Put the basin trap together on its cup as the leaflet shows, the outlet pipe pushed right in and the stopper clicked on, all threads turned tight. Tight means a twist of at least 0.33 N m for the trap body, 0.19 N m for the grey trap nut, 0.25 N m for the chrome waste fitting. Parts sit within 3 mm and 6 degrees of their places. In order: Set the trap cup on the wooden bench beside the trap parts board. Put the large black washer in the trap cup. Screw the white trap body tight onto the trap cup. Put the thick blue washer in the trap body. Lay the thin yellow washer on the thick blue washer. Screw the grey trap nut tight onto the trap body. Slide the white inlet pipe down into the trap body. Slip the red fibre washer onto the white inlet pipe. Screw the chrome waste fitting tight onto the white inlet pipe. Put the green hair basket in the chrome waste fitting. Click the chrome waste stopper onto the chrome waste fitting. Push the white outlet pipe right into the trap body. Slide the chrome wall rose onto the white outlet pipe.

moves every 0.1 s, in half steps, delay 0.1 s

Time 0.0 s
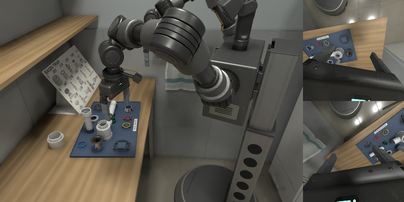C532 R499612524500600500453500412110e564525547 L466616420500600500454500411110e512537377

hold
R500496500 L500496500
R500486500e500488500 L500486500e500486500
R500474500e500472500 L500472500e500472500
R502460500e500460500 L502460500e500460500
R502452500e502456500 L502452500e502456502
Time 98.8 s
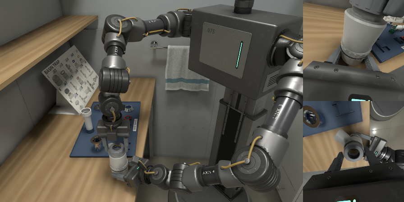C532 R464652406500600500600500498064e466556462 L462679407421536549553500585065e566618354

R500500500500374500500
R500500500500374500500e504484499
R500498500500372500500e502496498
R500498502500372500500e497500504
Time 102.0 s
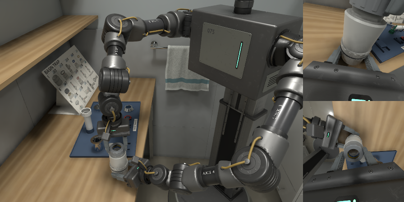C532 R464652406501600501400501497055e466555461 L462679407421536549553500585065e566618354

R498500500500620502500
R498500500500618502500e495510503
R498500500500618502500e500496500
R500500500502618502500e503498496
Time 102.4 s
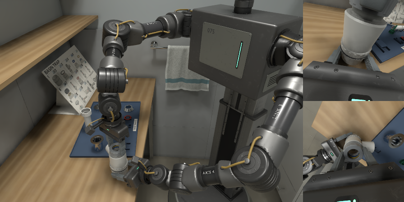C532 R464652406501600500431501572055e465560463 L462679407421536549553500585065e566618354

R500500500502620502500e503498496
R500500498502620502500e501498496
R500500500502620502500e503502496
R500500500502618502500e505500495
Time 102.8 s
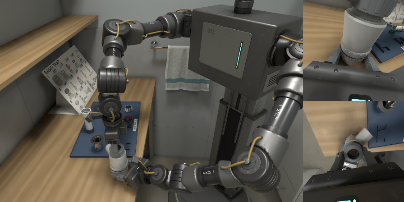C532 R464652406500600500497500600055e465560463 L462679407421536549553499585065e566618354

R500500500500618500500e502496498
R500500500500620500500e500502500
R500500500500618500500e500500500
R500500500500618500500e500500500
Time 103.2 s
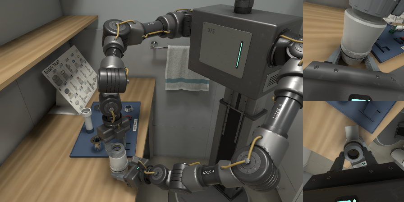C532 R464652406500600500573500569055e465560463 L462679407421536549552499585065e566618354

R500500500500618500500e500502500
R500500498500618500500e500502498
R500500500500618500500e498500500
R500500500500620500500e498496500
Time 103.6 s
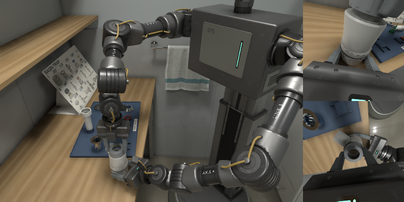C532 R464652406500600500598500482055e465560463 L462679407421536549552499585065e566618354

R500500500500620500500
R500500500500604500500
R500500500500582500500
R500500500498552500500
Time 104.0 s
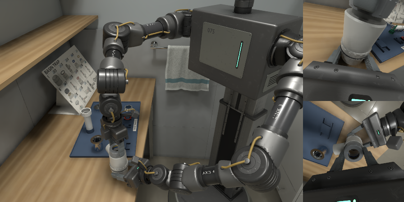C532 R464652406500600501564501423055e465562463 L462679407421536549552500585065e566618354

R500500500498524500500
hold
R500500498500500500500
hold
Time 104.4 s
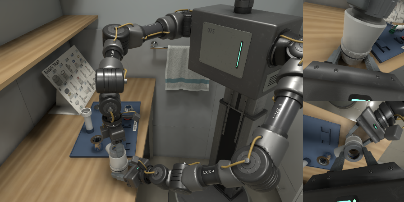C532 R464652406500600500544500410055e464564464 L462679407421536549553500585065e566618354

hold
R500500500498500500510
R500500500498500500509
hold
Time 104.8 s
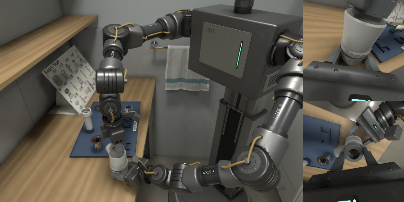C532 R464652406500600500544500410055e464564463 L462679407421536549552500585065e566618354

R500500498500500500500
R500500500500492500500e500492498
R500500500500466500500e503482496
R500500502500434500500
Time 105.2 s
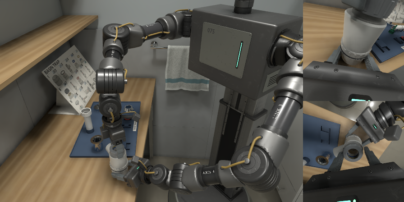C532 R464653406500600500548500412064e464564463 L462679407421536549553500585065e566618354

R500500500500404500500
R500500500500384500500
R500498500500376500500
R500500502500374500500e510464492
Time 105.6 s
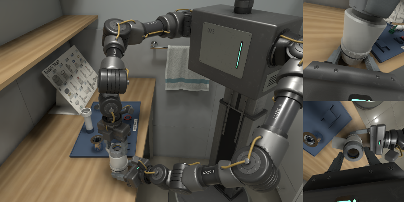C532 R464653406500600500593500463064e465559462 L462679407421536549553500585065e566618354

R500498500500374500500
R502498500500374500500
R500500500500374500500
R500500500500374500500e505486497
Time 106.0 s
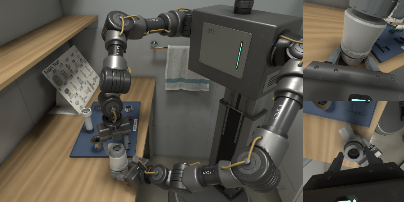C532 R464652406500600500587500550064e467553461 L462679407421536549553500585065e566618354

R500500500500376500500e502494498
R500500500500376500500e498504502
R500500500500374500500e500500500
R500500500500374500500e500500500
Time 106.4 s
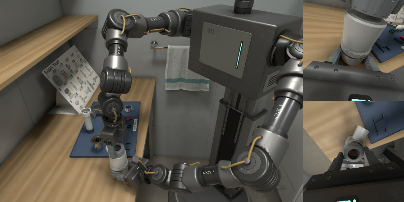C532 R464653406500600500517500599064e468551460 L462679407421536549553500585065e566618354

R500498500500374500500e500498500
R500498500500374500500e500504498
R500500500500374500500e500500500
R500500500500372500500e500500500
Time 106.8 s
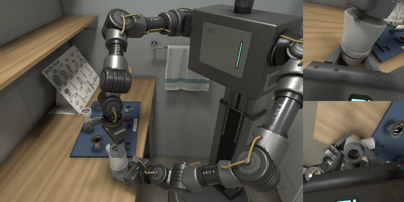C532 R464652406500600500434500575064e468551460 L462679407421536549553500585065e566618354

R500500500500374500500e500500500
R500500500500374498500e500500500
R502500502500374498500e500500500
R500498500500378500500e500500500
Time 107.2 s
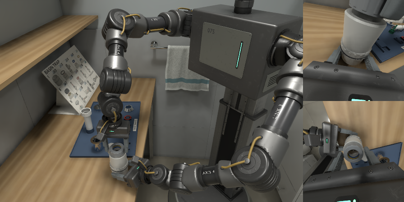C532 R464653406500600500400500496064e468551460 L462679407421536549553500585065e566618354

R500500500500394500500e500500500
R500500500500416500500e500500500
R500500500500452500500
R500500500500482500500
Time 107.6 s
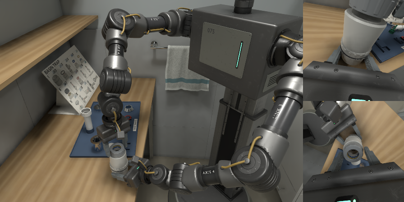C532 R464653406500600500425500434064e468551460 L462679407421536549553500585065e566618354

hold
hold
R500500500500502500460
R500500500500500500460
R502500500500500500460
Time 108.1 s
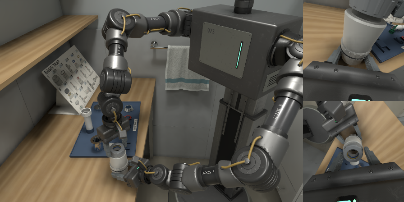C532 R464653406500600500427500431062e468551460 L462679407421536549553500585065e566618354

R500500500500500500490
R500500500500504500490
R500500500500516500490
R500500500500536500500
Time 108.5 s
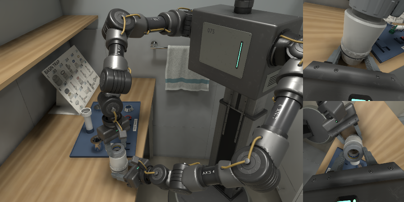C532 R464653406500600501427501431054e468551460 L462679407421536549552500585065e566618354

R500500500500570500500
R500500500500600502500
R500500500500616502500
R498500500500618502500
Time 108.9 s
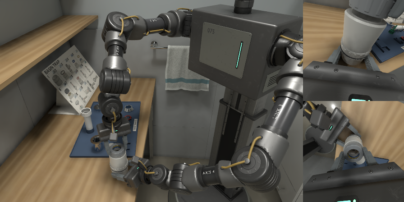C532 R464653406500600501405500470054e467554461 L462679407421536549553500585065e566618354

R498500500500618502500
R500500500500618502500
R500500500500618502500e495510503
R500500500500620502500e500498500
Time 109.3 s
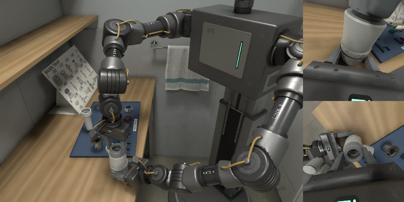C532 R464653406500600501414500551054e465560463 L462679407421536549553500585065e566618354

R500500500500618502500e500496500
R500500500500618502500e500498500
R500500500500620500500e502498500
R498500500500620500500
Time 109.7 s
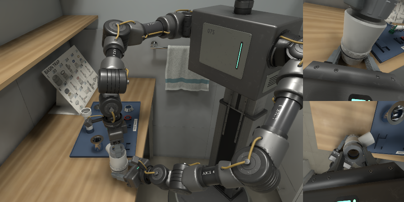C532 R464653406500600500480500598054e465560463 L462679407421536549553500585065e566618354

R500500500502618500500e501502496
R500500498502618500500e505494493
R500500498502620502500e501496494
R500500500500620502500e500498500
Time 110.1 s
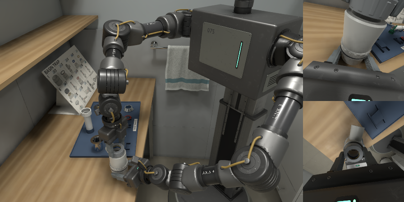C532 R464653406500600500559500580054e465560463 L462679407421536549553499585065e566618354

R500500500500620500500e500502500
R500500500500612500500e500504500
R500500500500582500500
R500500500500554500500e498500500
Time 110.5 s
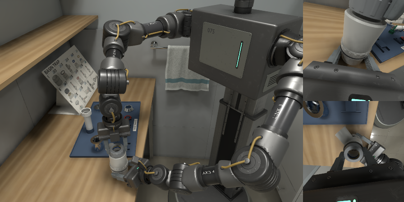C532 R464653406500600500599500511054e465561463 L462679407421536549553499585065e566618354

R500500500500534500500
R500500500500526500500e500490498
R500500500500524500500
R500500500500526500500
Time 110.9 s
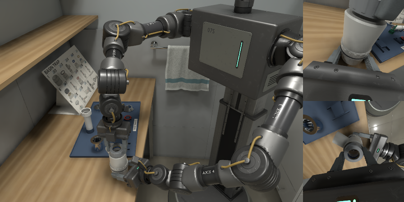C532 R464653406500600500598500481054e465561463 L462679407421536549553499585065e566618354

R500500500500526500500
R498500500500524500500
R498500500500518500500
R500500500500512500500
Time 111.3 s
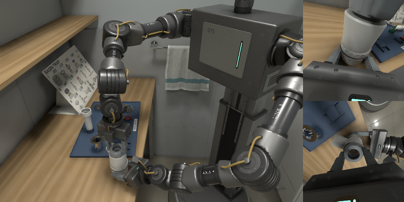C532 R464653406500600500594500465054e465561463 L462679407421536550553499585065e566618354

R500500500500510500500
R500500500500510500500
R500500500500498500500 L500500500500500500500
hold
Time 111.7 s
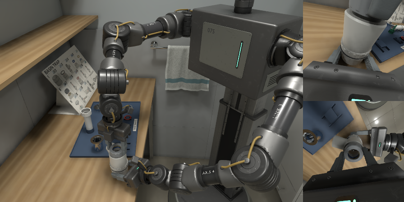C532 R464653406500600500591500459054e465562463 L462679407421536550553499585065e566618354

hold
hold
hold
R500500500500506500500e500492498
R500500500500514500500e503484496
